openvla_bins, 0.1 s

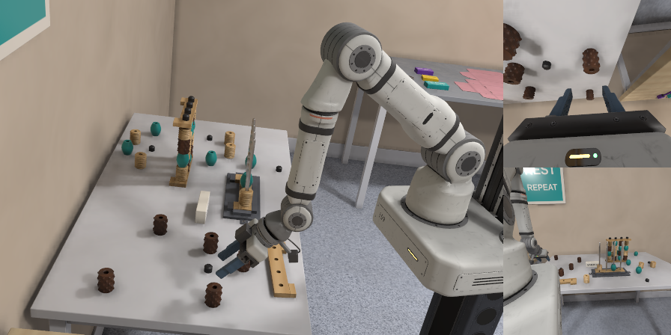R -67 228 1304, -75 58 31, -2 46 -89, 57. Base. Camera 916, 12 -88 -46

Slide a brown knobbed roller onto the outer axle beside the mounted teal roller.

127 129 125 128 128 128 132 128 128 128
